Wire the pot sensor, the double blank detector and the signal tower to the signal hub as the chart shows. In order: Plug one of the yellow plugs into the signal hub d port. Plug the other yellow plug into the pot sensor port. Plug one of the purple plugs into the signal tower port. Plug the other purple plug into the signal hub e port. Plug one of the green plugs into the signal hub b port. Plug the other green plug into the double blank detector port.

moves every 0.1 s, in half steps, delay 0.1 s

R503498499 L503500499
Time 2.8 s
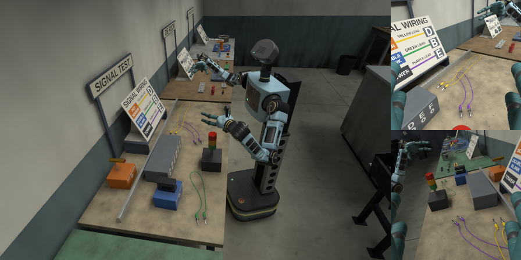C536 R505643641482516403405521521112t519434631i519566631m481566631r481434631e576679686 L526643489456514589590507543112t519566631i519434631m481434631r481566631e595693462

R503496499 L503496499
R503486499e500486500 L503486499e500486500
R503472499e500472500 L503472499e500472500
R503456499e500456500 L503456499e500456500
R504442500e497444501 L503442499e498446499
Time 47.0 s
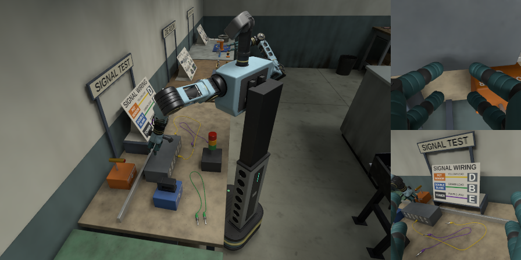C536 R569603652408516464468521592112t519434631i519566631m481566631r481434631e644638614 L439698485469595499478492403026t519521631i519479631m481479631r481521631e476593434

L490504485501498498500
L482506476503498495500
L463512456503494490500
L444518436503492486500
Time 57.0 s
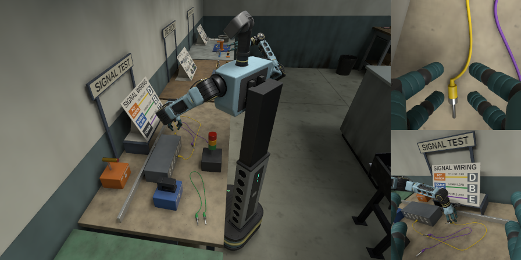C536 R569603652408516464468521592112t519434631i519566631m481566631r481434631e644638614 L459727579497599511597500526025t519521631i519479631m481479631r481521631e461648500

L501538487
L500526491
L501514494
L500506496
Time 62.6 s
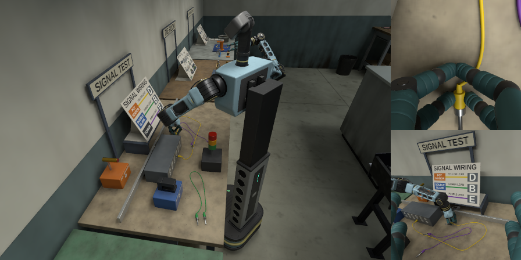C536 R569603652408516464468521592112t519434631i519566631m481566631r481434631e644638614 L459734577497599512595500530000t519505630i519494630m481492630r481516630e462650499

hold
hold
hold
hold
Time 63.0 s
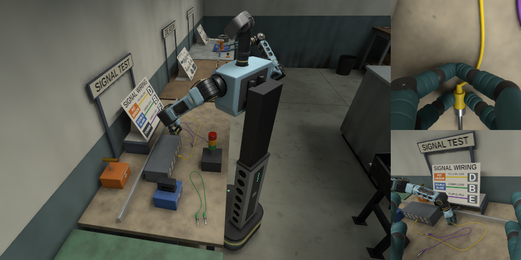C536 R569603652408516464468521592112t519434631i519566631m481566631r481434631e644638614 L459734577497599512595500530000t519505630i519494630m481492630r481516630e462650499

hold
hold
hold
hold
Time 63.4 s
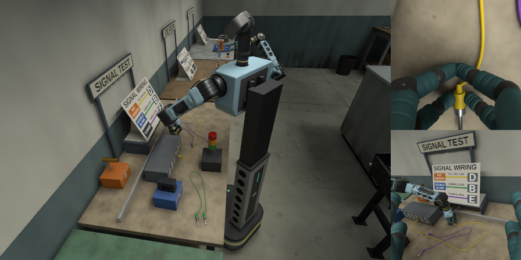C536 R569603652408516464468521592112t519434631i519566631m481566631r481434631e644638614 L459734577497599512595500530000t519505630i519494630m481492630r481516630e462650499

hold
hold
hold
hold
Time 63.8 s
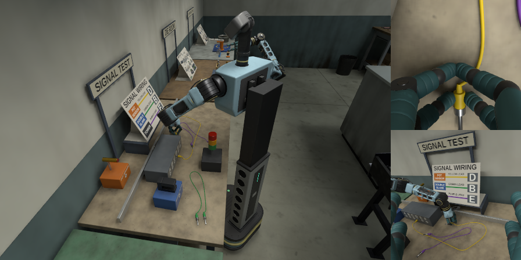C536 R569603652408516464468521592112t519434631i519566631m481566631r481434631e644638614 L459734577497599512595500530000t519505630i519494630m481492630r481516630e462650499

hold
hold
hold
hold
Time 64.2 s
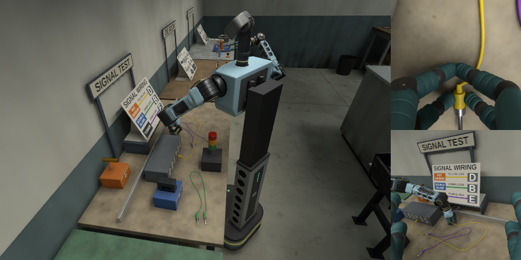C536 R569603652408516464468521592112t519434631i519566631m481566631r481434631e644638614 L459734577497599512595500530000t519505630i519494630m481492630r481516630e462650499

hold
hold
hold
L499494497
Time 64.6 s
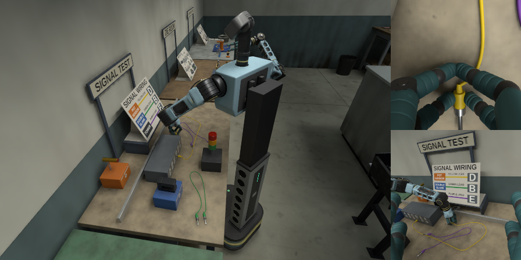C536 R569603652408516464468521592112t519434631i519566631m481566631r481434631e644638614 L459734577497599512595500530000t519505630i519494630m481492630r481516630e462650499

L500484496
L499462493500504500500
L500442488500508500500
L499422477500516500500
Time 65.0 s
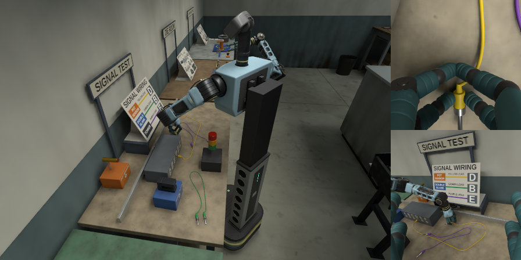C536 R569603652408516464468521592112t519434631i519566631m481566631r481434631e644638614 L459732577496599512596500530000t519505630i519494630m481492630r481516630e462650499

L499408465500526500500
L496398450500536500500e463448440
L495392440501544498500e463440431
L496390434501548498500e468436427
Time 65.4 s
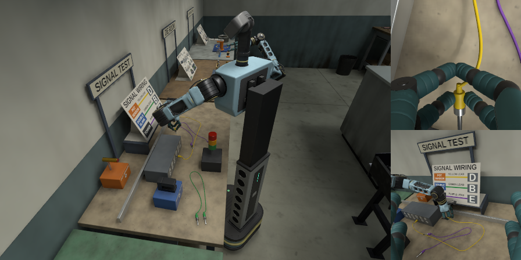C536 R569603652408516464468521592112t519434631i519566631m481566631r481434631e644638614 L459719572497599512598500518000t519505630i519494630m481492630r481516630e457644491

L496392429501550498500
L496402422501552498500
L495418412501552498500
L491440398501554498500
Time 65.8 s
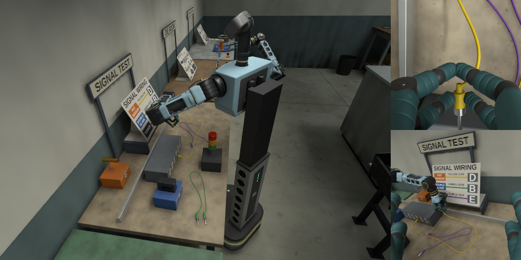C536 R569603652408516464468521592112t519434631i519566631m481566631r481434631e644638614 L458702562501599514600500492000t519505630i519494630m481492630r481516630e453634479

L488462387501554498500
L484480378501552498500
L478490373501552498500
L472496371498552499500
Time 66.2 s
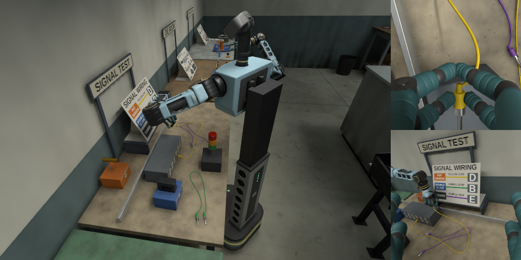C536 R569603651408516464468521592112t519434631i519566631m481566631r481434631e644638614 L456694546505599514593501464000t519505630i519494630m481492630r481516630e454624463

L464498372498552499500
L460500372498552499500
L454498373499552497500
L454498373501552498500
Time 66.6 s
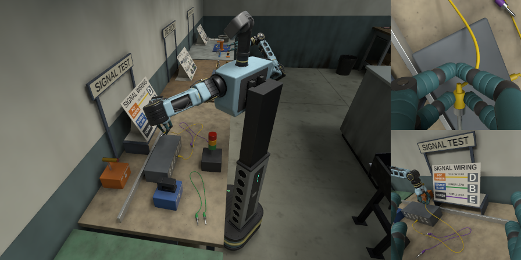C536 R569603651408516464468521592112t519434631i519566631m481566631r481434631e644638614 L451694526509599512579500439000t519505630i519494630m481492630r481516630e460613448

L454498373501552498500
L453500372501552498500
L450498373501552498500e536462470
L445498377501552498500e529472477
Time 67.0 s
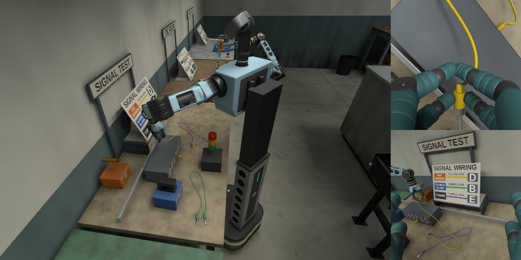C536 R569603651408516464468521592112t519434631i519566631m481566631r481434631e644638614 L444694506513599510559500419000t519505630i519494630m481492630r481516630e467603440

L441500381501552498500e521486484
L436506386501552498500
L432512393501552498500
L431528399499552497500
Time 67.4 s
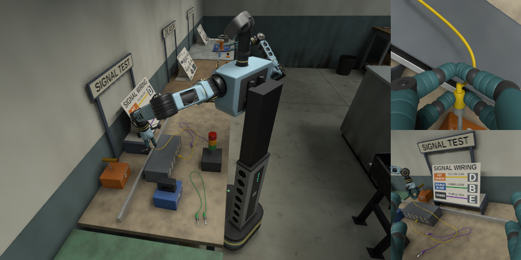C536 R569603651408516464468521592112t519434631i519566631m481566631r481434631e644638614 L435694487517598507534501406000t519505630i519494630m481492630r481516630e471599437

L434544405498552499500
L438562414498550499500
L445576423498548499500
L455586438498540499500
